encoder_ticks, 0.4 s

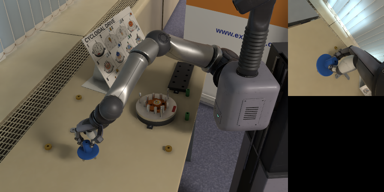R joints 117 -1 58 74 88 72 -81, 578 74 132, -1 0 -100, 90 -43 0, 18, tips 13 24 104, 20 56 105, 5 54 105, -8 35 48. Torso joints 755. Base. Camera 434 823 903, -5 -79 -61, -100 6 0
3381,2036,2708,2890,3053,2871,1126,18,13,24,104,20,56,105,5,54,105,-8,35,48,755,0,0,2048

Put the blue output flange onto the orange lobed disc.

3385,2038,2709,2899,3052,2873,1132,3,14,36,101,19,49,104,5,49,103,-8,36,47,755,-51,-27,1961
